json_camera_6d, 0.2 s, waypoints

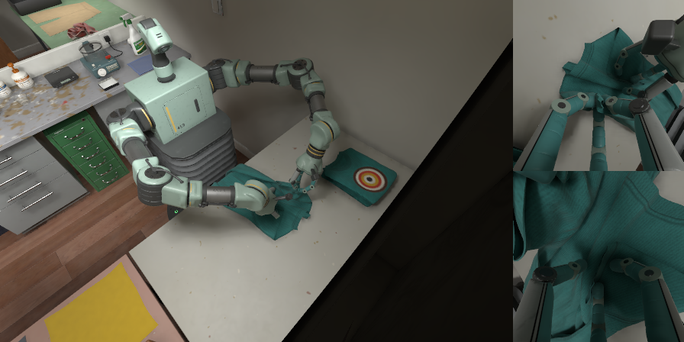R 51 130 1012, 25 24 94, -37 92 -14, 40, tips 0 -28 147, 24 14 147, -24 14 147. L 151 65 973, -29 81 51, -82 7 -56, 1, tips 0 10 144, 7 -4 143, -7 -4 143. Base. Camera 901, -6 -62 -78
{"right": {"position": [0.051, 0.130, 1.012], "rotation": [0.895, 0.314, -0.318, -0.371, 0.918, -0.138], "gripper": 0.040, "thumb": [0.000, -0.028, 0.147], "index": [0.024, 0.014, 0.147], "middle": [-0.024, 0.014, 0.147]}, "left": {"position": [0.151, 0.065, 0.973], "rotation": [0.490, 0.584, -0.647, -0.823, 0.066, -0.564], "gripper": 0.001, "thumb": [0.000, 0.010, 0.144], "index": [0.007, -0.004, 0.143], "middle": [-0.007, -0.004, 0.143]}, "base": [0.000, 0.000, 0.000]}

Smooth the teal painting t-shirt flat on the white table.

{"right": {"position": [0.048, 0.134, 1.009], "rotation": [0.885, 0.331, -0.328, -0.390, 0.912, -0.132], "gripper": 0.040, "thumb": [0.000, -0.028, 0.147], "index": [0.024, 0.013, 0.147], "middle": [-0.024, 0.014, 0.146]}, "left": {"position": [0.151, 0.065, 0.973], "rotation": [0.489, 0.586, -0.646, -0.823, 0.065, -0.564], "gripper": 0.026, "thumb": [0.000, -0.013, 0.128], "index": [-0.021, 0.012, 0.118], "middle": [0.022, 0.012, 0.117]}, "base": [0.000, 0.000, 0.000]}
